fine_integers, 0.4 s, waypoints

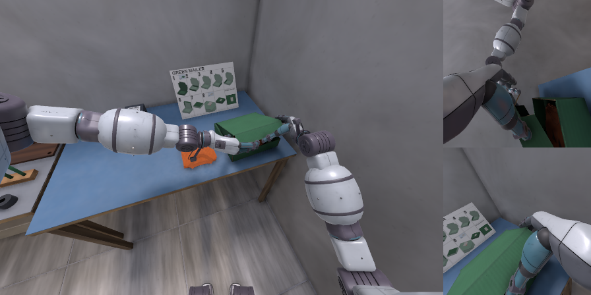R 728 -243 955, 48 64 -60, 80 -60 0, 119, tips 10 -29 144, 32 145 147, 9 129 154. L 639 -89 956, 67 -59 -45, 57 80 -20, 119, tips 21 12 151, 30 -129 154, 6 -130 154. Base. Head 0 50. Camera 183 0 1456, 64 0 -77, 0 -100 0
72797,-24316,95543,-22347,-11200,-11142,11900,1000,-2929,14398,3232,14450,14688,900,12950,15385,63871,-8882,95647,5085,20245,-5911,11900,2056,1247,15126,2979,-12865,15392,579,-13010,15445,0,0,0,11,8744

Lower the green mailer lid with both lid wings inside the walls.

72746,-24012,95449,-22348,-10943,-11093,11857,1032,-3363,14103,2963,13855,14986,337,12638,15624,63865,-9217,95315,5185,20214,-6047,11728,2067,860,15222,2972,-12936,15389,587,-12979,15438,-3,0,0,14,8745
